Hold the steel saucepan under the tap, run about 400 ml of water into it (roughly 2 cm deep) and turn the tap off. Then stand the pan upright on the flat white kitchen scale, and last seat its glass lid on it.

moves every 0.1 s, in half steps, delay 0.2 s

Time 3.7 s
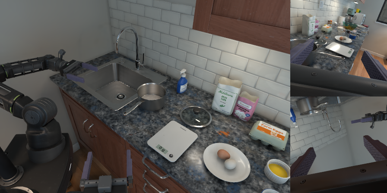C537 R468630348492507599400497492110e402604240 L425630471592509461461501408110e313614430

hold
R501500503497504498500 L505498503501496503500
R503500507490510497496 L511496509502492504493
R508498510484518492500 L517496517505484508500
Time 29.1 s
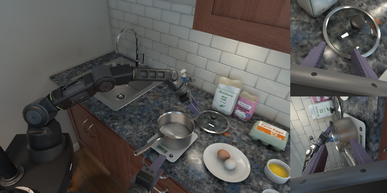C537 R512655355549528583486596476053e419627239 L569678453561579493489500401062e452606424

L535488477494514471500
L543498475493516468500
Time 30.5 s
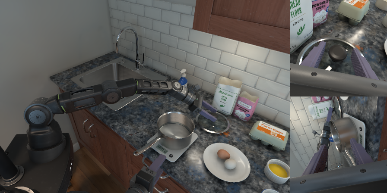C537 R512655355549528583486596476053e418627239 L592680441583549473469500405060e456632433

hold
hold
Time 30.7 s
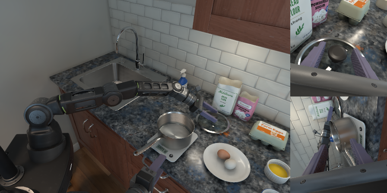C537 R512655355549528583486596476053e418627239 L592680441583549473469500405060e456634433

hold
hold
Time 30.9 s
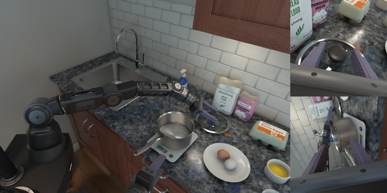C537 R511655355549528583486596476053e419627239 L592680441583549473469500405060e456635433

hold
L494498499
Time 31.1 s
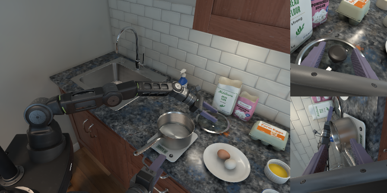C537 R512655355549528583486596476053e419627239 L592680441583549473469500405060e456635433

hold
hold
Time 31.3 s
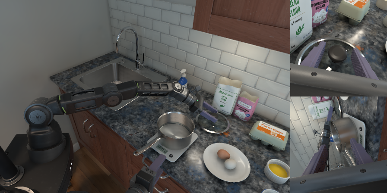C537 R512655355549528583486596476053e419627239 L592680441583549473469500405060e456635433

hold
L496498500500500500460
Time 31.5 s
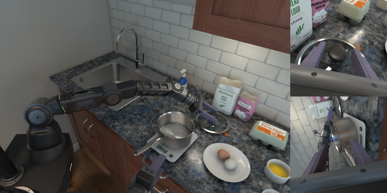C537 R512655355549528583486596476053e419627239 L592680441583548473469500405060e456633433

L496496500500500500460
L497496498500500500460
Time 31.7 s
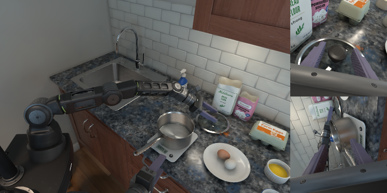C537 R512655355549528583486596476053e419627239 L592680441583549473469500405060e456633433

hold
hold
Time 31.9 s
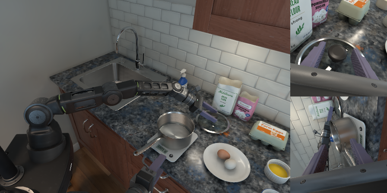C537 R512655355549528583486596476053e419627239 L592680441583549473469500405060e456633433

L496498500500500500460
L496498500500500500460
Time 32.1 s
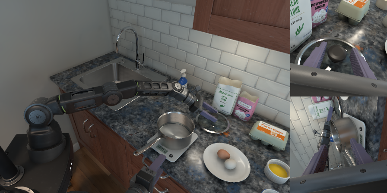C537 R512655355549528583486596476053e419627239 L592680441583549473469500405050e456633433

hold
L494490499
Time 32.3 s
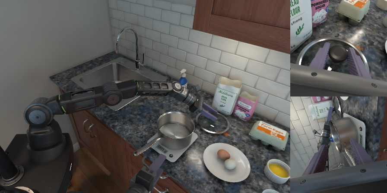C537 R512655355549528583486596476053e419627239 L592680441583549473469500405040e456633433

L489474496
L480446490
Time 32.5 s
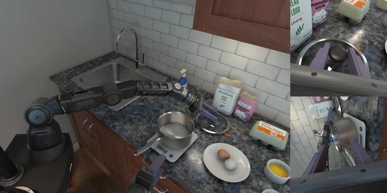C537 R512655355549528583486596476053e419627239 L592680441583549473469500405040e456633433

L472422485
L465406484
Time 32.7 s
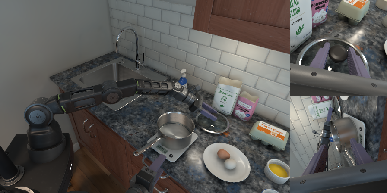C537 R512656355549528583486596476053e419627239 L592679441583549473469500405040e456629433

L466402482
L461406479500498500500
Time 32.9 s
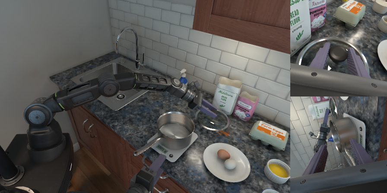C537 R512655355549528583486596476053e419627239 L589671439583549473469500405040e453617433

L450414475500496500500
L437428469498492499500e439406482
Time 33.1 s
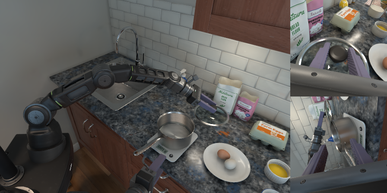C537 R511655355549527583486596476053e418627239 L585660437583549473469500405040e449607432

L426446465498486499500
L417466460500484500500
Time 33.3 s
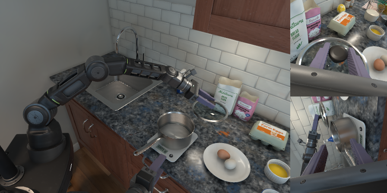C537 R512656355549527583486596476053e419627239 L580651435584549475471501404040e444596431

L411482458500482500500
L424498464499484502500e432466536
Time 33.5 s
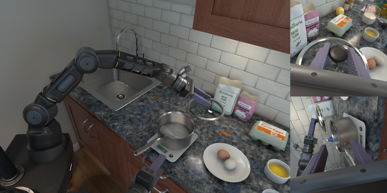C537 R512656355549527583486596476053e419627239 L572645431585548479476500403040e435585429

L445504474498488503500e455494552
L461500484499492502500e469508556
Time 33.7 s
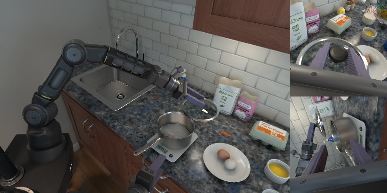C537 R511655355549527583486596476053e419627239 L563643426587548485483500401040e425578431

L464496486500494500500
L465492484499494497500
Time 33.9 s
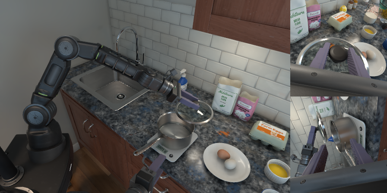C537 R511655355549527583486596476053e419627239 L557643423587549490488500401040e420577436

L463492480499492497500
L445496474500488500500
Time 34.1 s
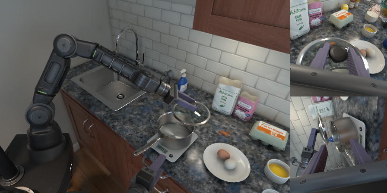C537 R512656355549528583486596476053e419627239 L553644422587549492491500400040e417577441

L431494468500484500500
L439494470500486500500
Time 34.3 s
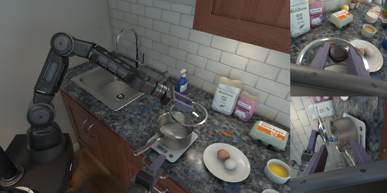C537 R512655355549528583486596476053e419627239 L549643419587548495494500400040e414576442

L456498480500492500500
L477500491
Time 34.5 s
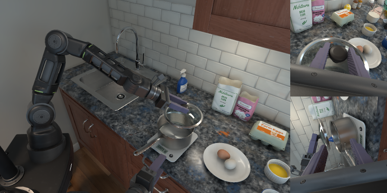C537 R512655355549528583486596476053e419627239 L542642416588548500500500400040e409573441

hold
hold
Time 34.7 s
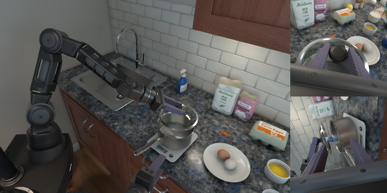C537 R511655355549527583486596476053e419627239 L537642414587548503503501400040e406571439

hold
hold
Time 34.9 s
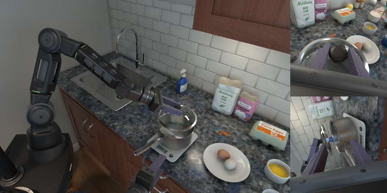C537 R512655355549528583486596476053e419627239 L536642413587548503503500400040e406571439

hold
hold
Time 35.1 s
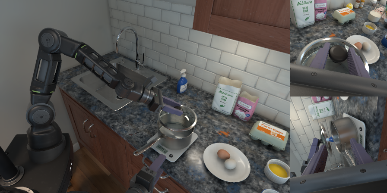C537 R512656355549528583486596476053e419627239 L536643413587549503503500400040e406571439

L500496500
hold
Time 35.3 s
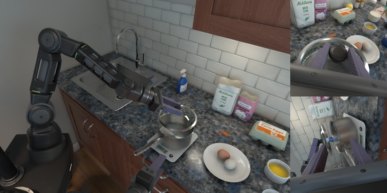C537 R512655355549528583486596476053e419627239 L536643413587549503503500400040e406571439

hold
hold
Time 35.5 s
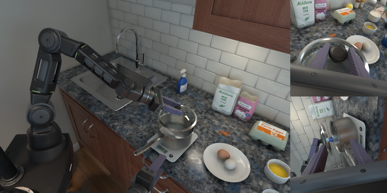C537 R512655355549528583486596476053e419627239 L536642413587549503503500400040e406571439

L496510502
L493526503
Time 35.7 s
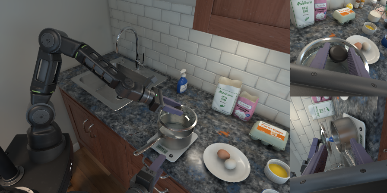C537 R512655355549528583486596476053e419627239 L536642413587549503503500400040e406571439

L493536503
L495538501
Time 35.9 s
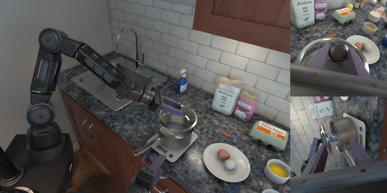C537 R512655355549528583486596476053e419627239 L536643413587549503503500400040e407572439

L495530501
L496522500
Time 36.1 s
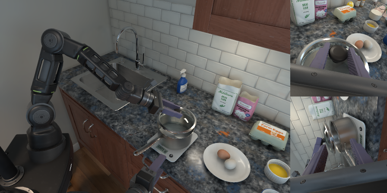C537 R512655355549528583486596476053e419627239 L536648414587549503503500400040e408573440

L497516501
L497514501
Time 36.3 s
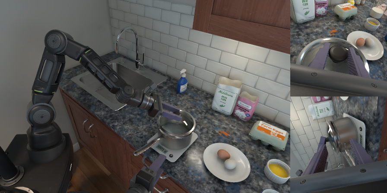C537 R512656355549528583486596476053e419627239 L536652414587548503503500400040e410574442

hold
hold
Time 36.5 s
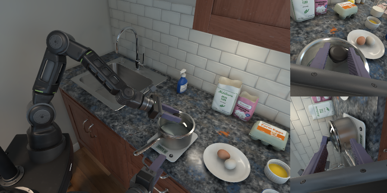C537 R512655355549528583486596476053e419627239 L536654414587549503503500400040e411575442

L497498501500500500500
hold
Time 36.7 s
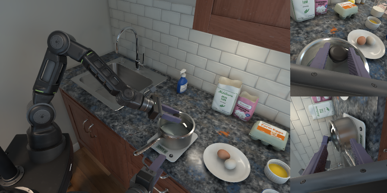C537 R511655355549528583486596476053e419627239 L536654414588548503503501400040e412576443

hold
hold
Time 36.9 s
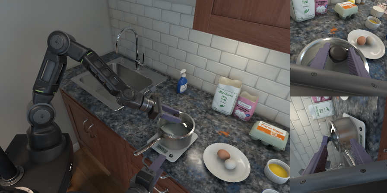C537 R512656355549528583486596476053e419627239 L536654414588548503503501400040e412576443

hold
hold
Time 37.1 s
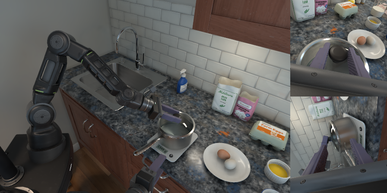C537 R512656355549528583486596476053e419627239 L536654414588548503503501400040e412576443

hold
hold
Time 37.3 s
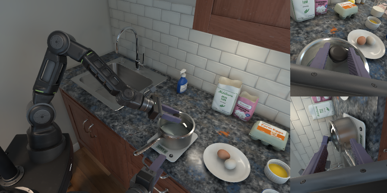C537 R512655355549528583486596476053e419627239 L536654414588548503503501400040e412576443

L497498501500500500526
hold
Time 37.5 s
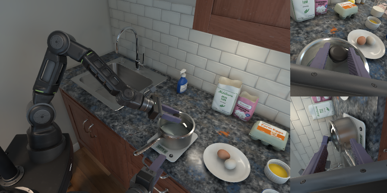C537 R512655355549528583486596476053e419627239 L536654414588548503503501400040e412576443

hold
hold
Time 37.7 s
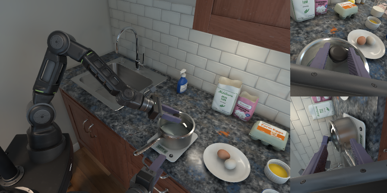C537 R512655355549528583486596476053e419627239 L536654414588548503503501400040e412576443

hold
hold
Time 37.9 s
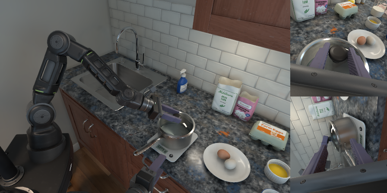C537 R512655355549528583486596476053e419627239 L536654414588548503503501400045e412576443

L497498501500500500505
L490492501
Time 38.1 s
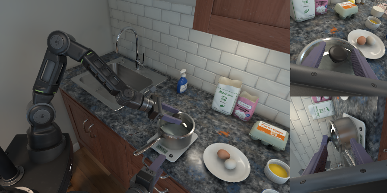C537 R511655355549528583486596476053e419627239 L536654414588548503503501400063e412575443

L477482500499498502505
L459462499
